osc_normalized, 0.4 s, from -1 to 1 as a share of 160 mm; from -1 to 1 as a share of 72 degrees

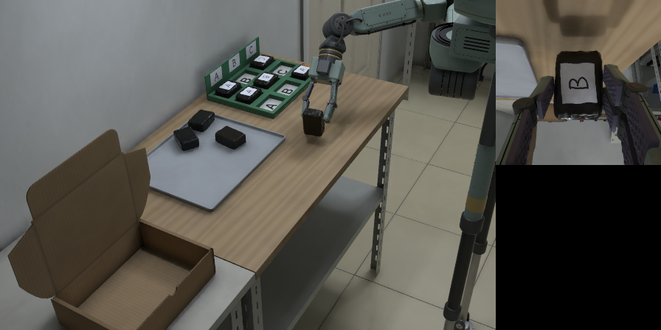R 554 74 83, -8 72 -69, -99 -12 0, 51. Base. Camera -66 1415 999, 43 -68 -59, -86 -50 -5

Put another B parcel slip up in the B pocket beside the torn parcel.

[0.415, -0.419, 0.045, -0.404, -0.034, -0.043, 0.19, 0.000, 0.000, 0.000]
